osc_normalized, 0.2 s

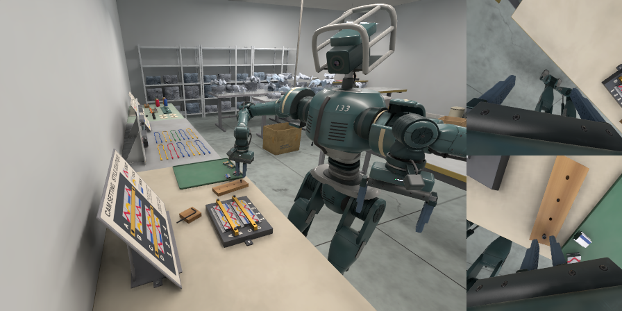R 305 -293 64, 0 -1 -100, 58 -82 1, 22. L 297 349 232, 0 0 -100, 39 -92 0, 110. Base. Camera 839 555 574, -46 -80 -38, -86 50 0

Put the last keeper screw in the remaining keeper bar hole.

[-0.001, -0.003, -0.020, 0.003, -0.003, 0.005, 0.60, 0.000, 0.000, 0.000, 0.000, 0.000, 0.000, -1.00, 0.000, 0.000, 0.000]
